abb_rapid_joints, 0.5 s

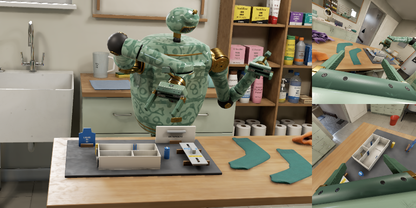R joints 129 31 -121 104 -154 121 82, 584 -280 193, 43 -65 -63, -83 -56 1, 110. L joints -14 23 81 141 -84 96 -50, 283 368 257, 79 -61 -7, -59 -78 19, 110. Torso joints 256. Base. Camera 2089 -950 652, -89 38 -26, 38 92 5
T_ROB_R: MoveAbsJ [129.3,30.5,-121.2,103.9,-154.1,121.3,82.0], vmax, fine, tool0;
T_ROB_R: g_MoveTo 110.0;
T_ROB_L: MoveAbsJ [-13.9,23.0,81.1,141.2,-83.8,96.1,-49.7], vmax, fine, tool0;
T_ROB_L: g_MoveTo 110.0;
Set_torso [255.9];
Set_base [0.0,0.0,0.0];

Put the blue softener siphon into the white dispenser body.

T_ROB_R: MoveAbsJ [129.3,30.4,-121.1,103.8,-154.1,121.4,82.0], vmax, fine, tool0;
T_ROB_L: MoveAbsJ [-13.9,23.0,81.1,141.1,-83.8,96.2,-49.8], vmax, fine, tool0;
Set_base [1.5,13.7,2.8];
